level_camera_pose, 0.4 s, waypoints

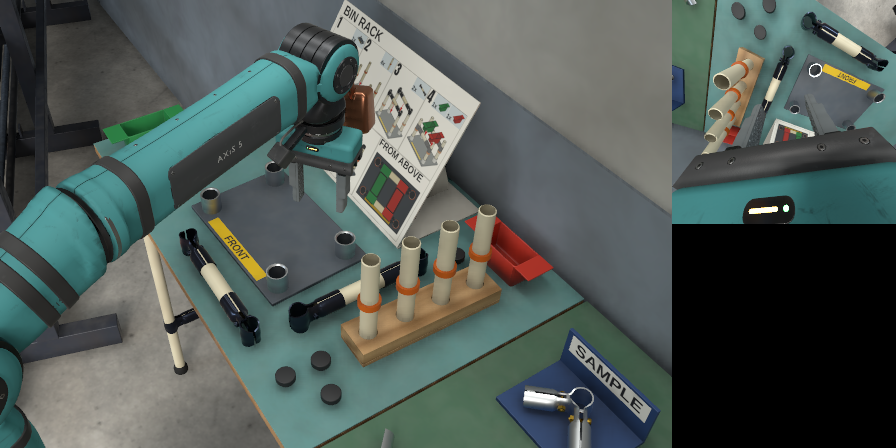R -26 743 835, -1 100 0, -93 -1 36, 56. Camera 1798, 0 69 72, 100 0 0
R493686459499600500407499536056

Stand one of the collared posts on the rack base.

R511692441500600500407500536056
